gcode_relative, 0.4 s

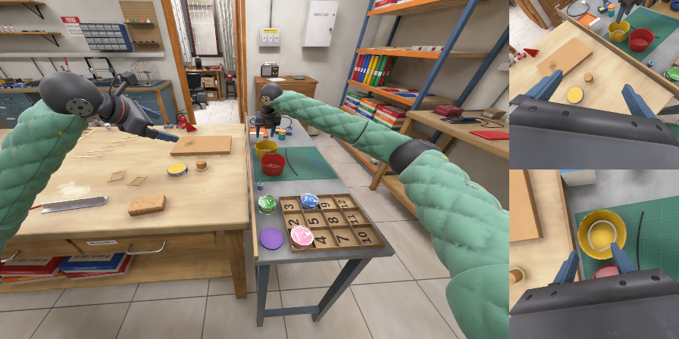R 926 -51 136, 34 7 -94, 15 -99 -2, 59. L 675 284 279, 70 -40 -60, -67 -65 -35, 110. Camera 164 2 490, 80 0 -60, 0 -100 0

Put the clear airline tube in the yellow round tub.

T1 G91 G1 X-11.6 Y-4.1 Z24.9 A0.5 B-0.9 C-0.1 S59.5
T2 G91 G1 X-0.4 Y-0.1 Z0.3
